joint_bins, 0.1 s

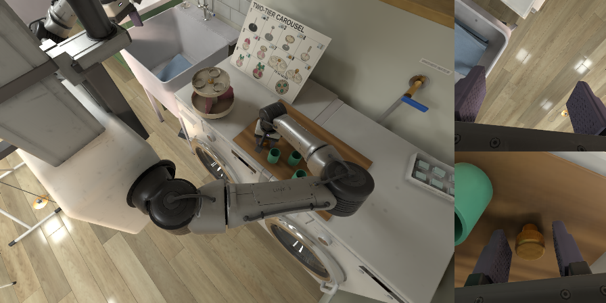R joints 89 48 -107 113 -98 74 -137, 465 -217 37, 0 0 -100, -41 91 0, 49. L joints 70 75 -36 121 109 -111 -20, 375 377 320, 7 -19 -98, -94 -34 0, 94. Torso joints 475. Base. Camera 37 -388 770, 35 31 -88, 64 -77 -2

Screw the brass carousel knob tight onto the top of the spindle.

128 128 128 128 128 128 128 133 128 128 128 128 128 128 128 255 128 128 128 128
